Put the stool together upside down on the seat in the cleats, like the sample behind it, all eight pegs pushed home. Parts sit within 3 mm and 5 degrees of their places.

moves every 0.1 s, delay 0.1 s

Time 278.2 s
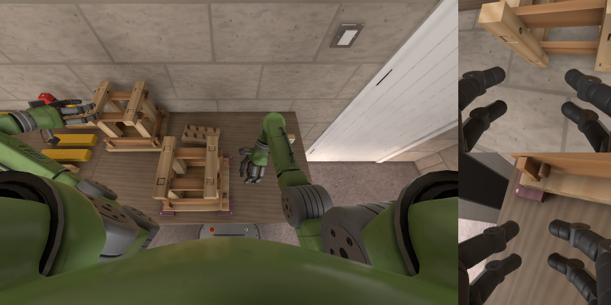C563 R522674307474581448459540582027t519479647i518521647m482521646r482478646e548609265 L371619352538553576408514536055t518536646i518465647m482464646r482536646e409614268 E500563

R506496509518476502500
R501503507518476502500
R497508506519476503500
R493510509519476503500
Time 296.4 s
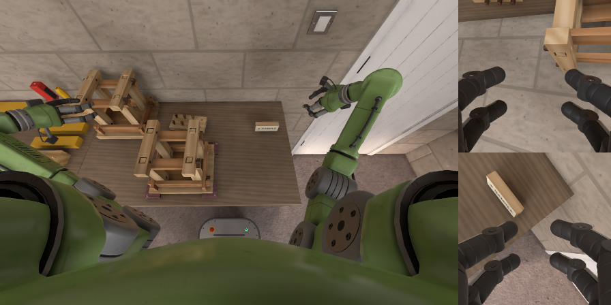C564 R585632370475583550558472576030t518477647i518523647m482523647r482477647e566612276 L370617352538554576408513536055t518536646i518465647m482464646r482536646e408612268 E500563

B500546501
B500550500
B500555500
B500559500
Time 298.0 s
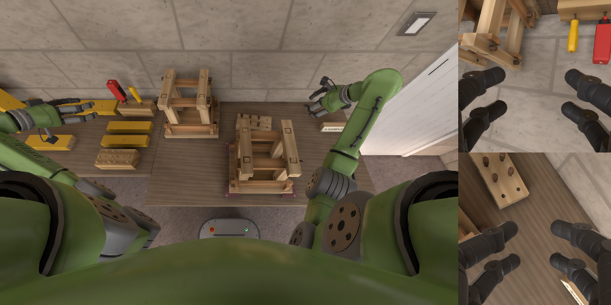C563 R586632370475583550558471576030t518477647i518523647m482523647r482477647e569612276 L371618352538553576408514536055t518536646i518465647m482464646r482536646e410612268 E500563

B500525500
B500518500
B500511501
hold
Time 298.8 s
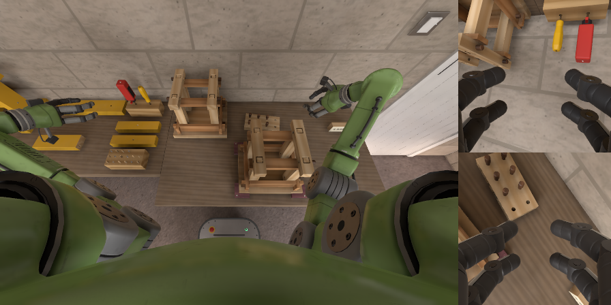C564 R585632370475583550558472576030t518477647i518523647m482523647r482477647e567612277 L370617352538553576408513536055t518536646i518465647m482464646r482536646e408612268 E500563

hold
L509500502500502501500t500496500i500505500m500504500r500496500
L522500505500504502500t500490500i500510500m500510500r500490500
L536500509499506503500t500488500i500512500m500512500r500488500
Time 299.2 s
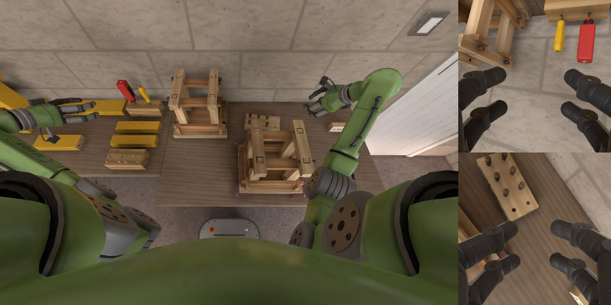C563 R585632370475583550558471576030t518477647i518523647m482523647r482477647e568612277 L375618353539554575409513539047t518532646i518468647m482468646r482533646e412613269 E500563

L545499511499507503500t500490500i500506500m500511500r500489500
L553499514499508503500t500493498i500511497m500510498r500490498
L557501516499509504500t500499500i500502500m500501500r500499500
L559502516499510504500t500497499i500505499m500504499r500496499
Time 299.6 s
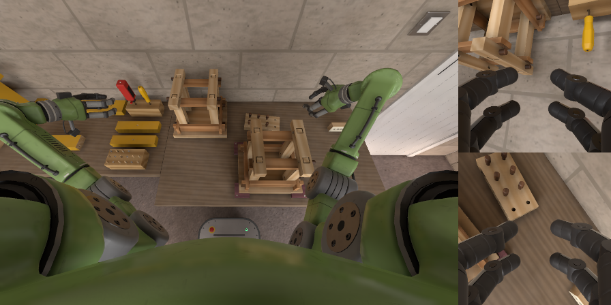C564 R585632370475583550558472576030t518477647i518523647m482523647r482477647e568612276 L395619359544558569413509548026t518521645i518479645m482479645r482521645e420616270 E500563

L560502515500509503500t500490497i500514495m500515495r500485495
L560503513500508503500t500499500i500503500m500502500r500498500
L560503513499507503500t500494499i500510498m500509498r500491498
L561504512499506502500t500506502i500492503m500491503r500509503
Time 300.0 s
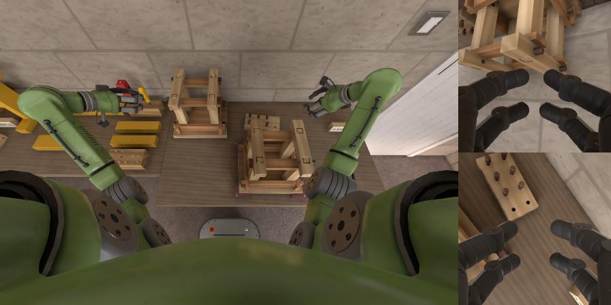C564 R585632370475583550558472576030t518477647i518523647m482523647r482477647e568612276 L421620365548561563419505558014t518517645i518486644m482486644r482514644e431619271 E500563

L561505512500505501500t500505502
L561506511500504501500
L560505511500504501500i500496501r500503501
L560506510500503501500m500499501
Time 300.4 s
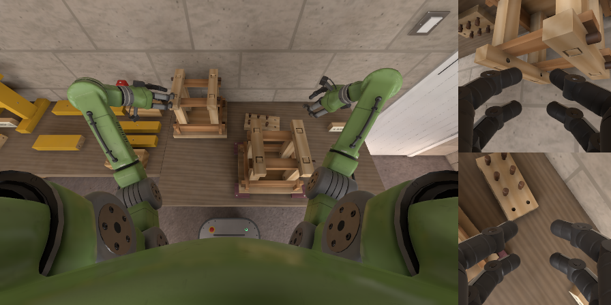C564 R585632370475583550558472576030t518477647i518523647m482523647r482477647e567612276 L447623370551562559422503563026t518521647i518480646m482479646r482521646e440622272 E500563

L560506510500503501500
L561506510500503501500
L560506510500503501500
L560507510500503501500
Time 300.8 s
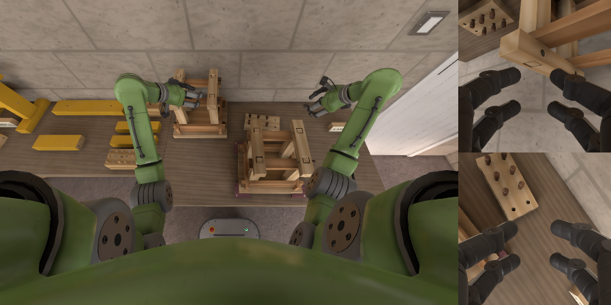C564 R585632370475583550558472576030t518477647i518523647m482523647r482477647e567612276 L472626375552564557425502566026t518522647i518479646m482478647r482521646e448624273 E500563

L560507510500503501500
L559510511500503500500
L557514512500503500500
L554522513
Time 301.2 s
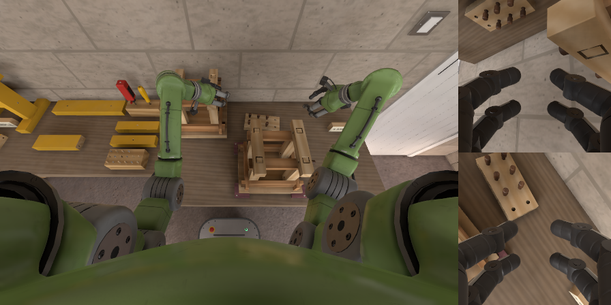C564 R585632370475583550558472576030t518477647i518523647m482523647r482477647e567612276 L498630380554565554428502569026t518522647i518479646m482479647r482521646e455624278 E500563

L550529513500502501500
L544537514
L537544515
L530551515
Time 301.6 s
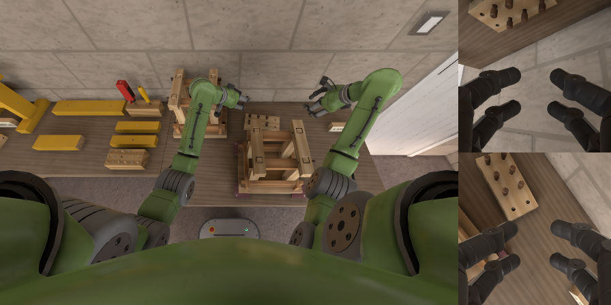C564 R585632370475583550558472576030t518477647i518523647m482523647r482477647e567612276 L517646386554566553429501571026t518522647i518479646m482479647r482521646e462625282 E500563

L524554515
L521556515
L518555514
L513548510
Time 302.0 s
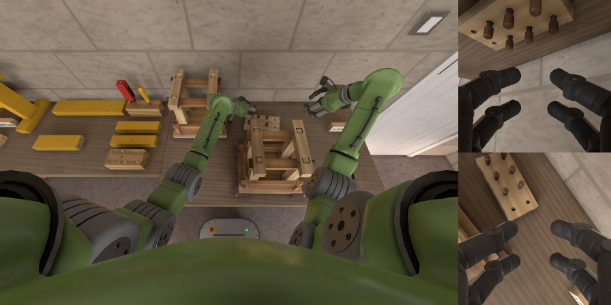C564 R585632369475583550558472576030t518477647i518523647m482523647r482477647e567612276 L528669393554565553430501571026t518522647i518479646m482479647r482521646e467627287 E500563

L506538506
L501521502
L498507500
hold
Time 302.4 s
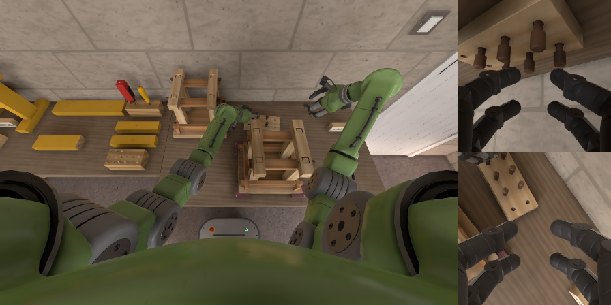C564 R585632369475583550558472576030t518477647i518523647m482523647r482477647e567612276 L530679394554565553429501571026t518522647i518479646m482479647r482521646e468626290 E500563

hold
hold
hold
hold
L498500500
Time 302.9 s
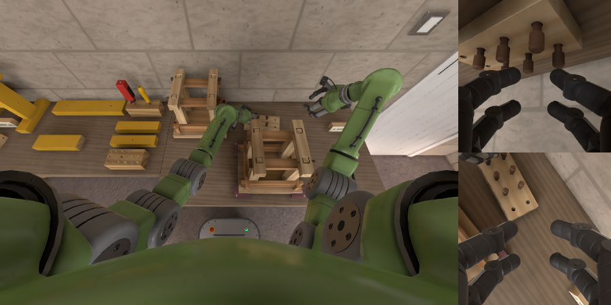C564 R585632369475583550558472576030t518477647i518523647m482523647r482477647e567612276 L530679395554565553429501571026t518522647i518479646m482479647r482521646e468626290 E500563

hold
L498499499
hold
hold
L500508499501500501500
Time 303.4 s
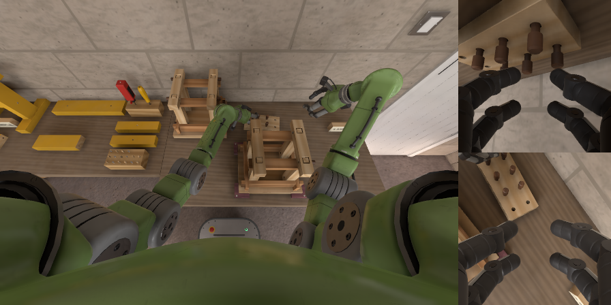C564 R585632369475583550558472576030t518477647i518523647m482523647r482477647e567612276 L529679395554565553429501571026t518522647i518479646m482479647r482521646e468626290 E500563

L500517498
L500519498
L499514499
L499508499
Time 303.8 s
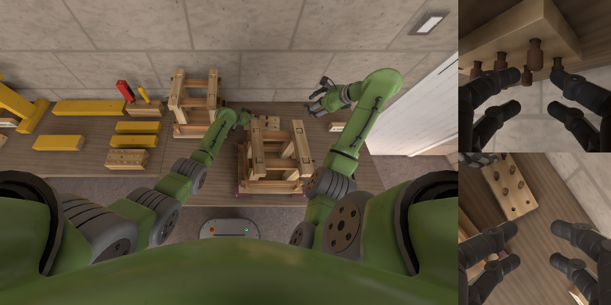C564 R585632369475583550558472576030t518477647i518523647m482523647r482477647e567612276 L530686395553565554429500571026t518522647i518479646m482479647r482521646e469627291 E500563

hold
hold
Lt500497500i500502500m500503500r500498500
Lt500495500i500505500m500506500r500492500
Lt500495500r500490500
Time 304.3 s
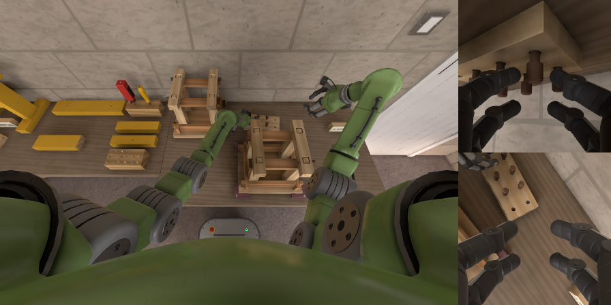C564 R585632369475583550558472576030t518477647i518523647m482523647r482477647e567612276 L530687395553565554429500571024t518520647i518480646m482480647r482520646e469627291 E500563

Lt500495500i500505500m500506500r500495500
Lt500495500i500505500m500506500r500496500
Lt500496500i500505500m500504500
Lt500496498i500507497m500507497r500493497
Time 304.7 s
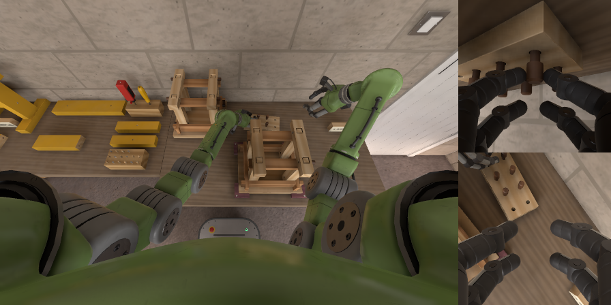C564 R585632369475583550558472576030t518477647i518523647m482523647r482477647e567612276 L530687395553565554429500571013t518514647i518485647m482487647r482513647e469627291 E500563

Lt500491496i500514494m500512494r500487494
L499498499t500489495i500516492m500514493r500485493
L499493499t500489495i500516493
L499486499t500488495i500516493m500511495r500489495
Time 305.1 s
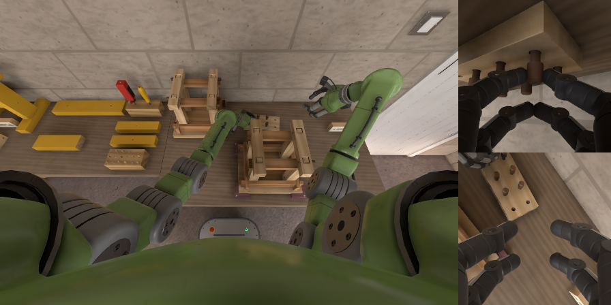C564 R585632369475583550558472576030t518477647i518523647m482523647r482477647e567612276 L530687395553565554429500571010t518513646i518487646m482494644r482505643e469627291 E500563

L499482498i500517493r500489495
L499479499t500488494i500517492m500512494
L499475499
L499472500
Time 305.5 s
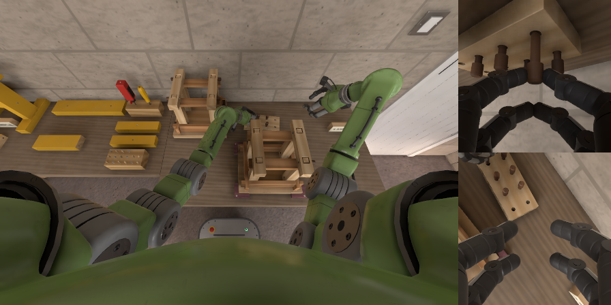C564 R585632369475583550558472576030t518477647i518523647m482523647r482477647e567612276 L530679395553565554429500571010t518513646i518487646m482494644r482505643e468626289 E500563

L499481499
hold
hold
hold
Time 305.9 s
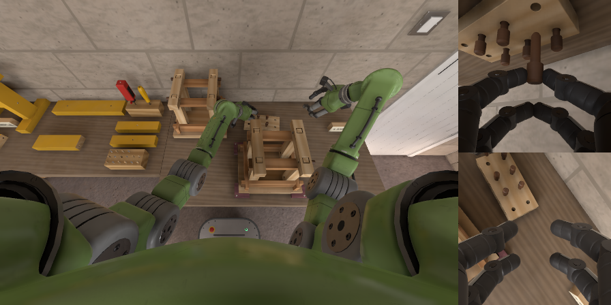C564 R585632369475583550558472576030t518477647i518523647m482523647r482477647e567612276 L530673395553565554429500571010t518513646i518487646m482494644r482505643e468626289 E500563

L498487498498499498500
L497475496495498497500
L494468494489494493500
L491468491483491490500
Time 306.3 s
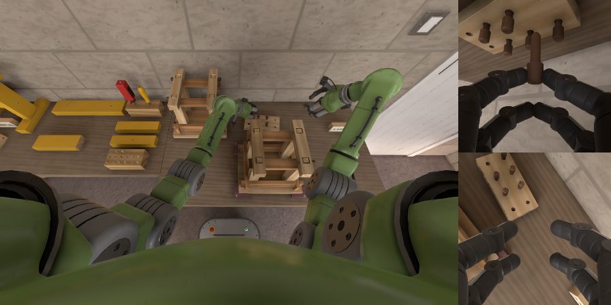C564 R585632369475583550558472576030t518477647i518523647m482523647r482477647e567612276 L529665393554567551426509567010t518513646i518487646m482494644r482505643e467624289 E500563

L489466490479489488500
L488464490476488487500
L488464489475488487500
L488464489475488488500
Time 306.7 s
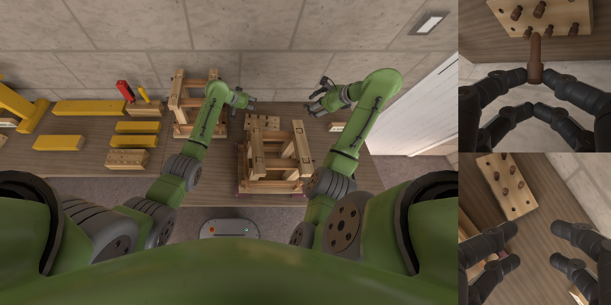C564 R585632369475583550558472576030t518477647i518523647m482523647r482477647e567612276 L524651389559571538421541546010t518513646i518487646m482494644r482505643e465618292 E500563

L487465488474487489500
L487464488474487489500
L488464488474486490500
L488464488473486492500
